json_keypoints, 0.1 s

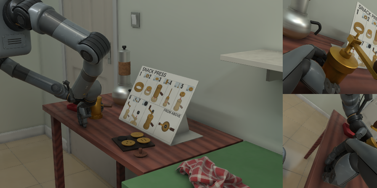R 354 -152 17, 0 0 -100, 39 92 0, 19, tips 17 28 123, 25 63 124, 6 63 124, -13 40 67. L 484 -83 42, -14 -87 -47, -99 15 0, 50, tips 17 -13 124, 26 -79 125, 6 -80 124, -13 -40 60. Base. Camera -668 -1480 616, 70 66 -27, 68 -73 0
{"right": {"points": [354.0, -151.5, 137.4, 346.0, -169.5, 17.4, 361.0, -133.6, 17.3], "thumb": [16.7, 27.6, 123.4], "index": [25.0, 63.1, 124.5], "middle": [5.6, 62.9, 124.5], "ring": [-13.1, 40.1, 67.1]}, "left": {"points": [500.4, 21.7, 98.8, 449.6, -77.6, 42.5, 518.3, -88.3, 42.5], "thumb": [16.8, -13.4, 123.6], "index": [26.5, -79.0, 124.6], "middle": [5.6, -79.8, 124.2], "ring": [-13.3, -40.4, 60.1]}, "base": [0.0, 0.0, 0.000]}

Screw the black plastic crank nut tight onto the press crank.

{"right": {"points": [353.8, -151.3, 137.4, 346.3, -168.4, 17.4, 360.5, -134.4, 17.4], "thumb": [16.7, 26.6, 123.4], "index": [25.0, 59.1, 124.5], "middle": [5.6, 63.9, 124.5], "ring": [-13.1, 40.1, 67.2]}, "left": {"points": [500.0, 22.2, 98.7, 456.6, -78.3, 42.4, 510.6, -86.8, 42.4], "thumb": [20.8, -56.1, 110.3], "index": [24.5, -55.5, 119.7], "middle": [5.6, -56.3, 117.3], "ring": [-13.3, -41.4, 57.1]}}
